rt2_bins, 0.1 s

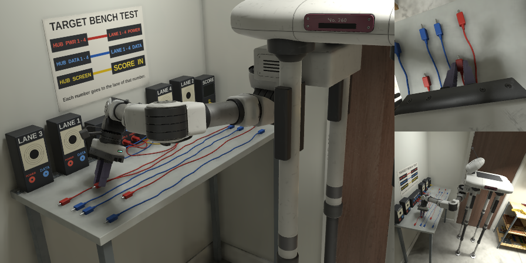R 652 318 880, 2 44 -90, 100 -5 0, 15. Base. Camera -333 999 1450, 61 -71 -35, -77 -63 -7

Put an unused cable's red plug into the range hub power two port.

0 133 124 139 128 128 114 255 128 128 128
